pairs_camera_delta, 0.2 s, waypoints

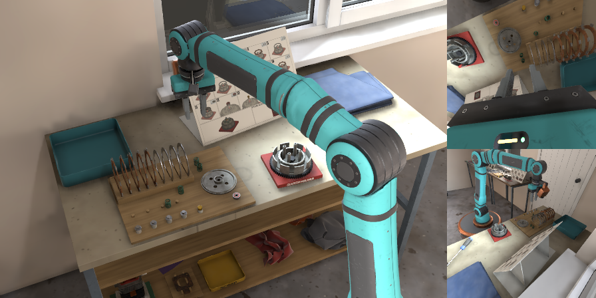R -79 -101 1415, 3 76 65, -95 22 -22, 34. Camera 1103, -2 -76 -65

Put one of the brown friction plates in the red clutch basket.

position x=-71 y=+37 z=+24 rotation rx=+0.3 ry=-2.1 rz=-1.3 grip=-19
